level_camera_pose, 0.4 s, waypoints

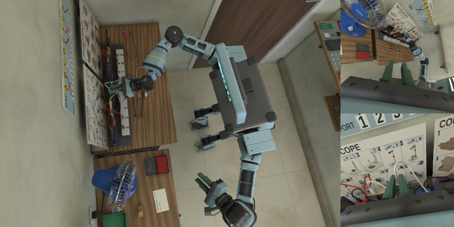R -189 1229 487, -95 28 -12, -12 0 99, 11. L 242 1005 13, -55 53 65, 20 -67 72, 22. Base. Camera 1436, 11 95 28, 99 -11 0
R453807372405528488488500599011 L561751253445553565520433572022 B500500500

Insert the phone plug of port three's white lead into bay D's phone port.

R453810372404527488488500599000
